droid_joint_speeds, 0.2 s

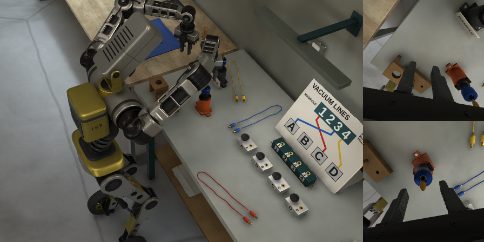R joints 124 1 -127 67 -43 76 159, 502 -10 210, 0 0 -100, 94 -35 0, 56. L joints 119 34 -112 81 -66 90 -108, 503 190 228, 0 0 -100, 50 -87 0, 28. Torso joints 409. Base. Camera -363 -1154 1530, 36 55 -75, 86 -50 4

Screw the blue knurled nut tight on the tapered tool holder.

[0.41, 0.24, 0.11, 0.26, 0.13, 0.25, 0.02, 0.40, 0.00, -0.01, 0.00, -0.01, 0.00, 0.01, 0.00, 0.74, -0.003, 0.000, 0.000, 0.00]
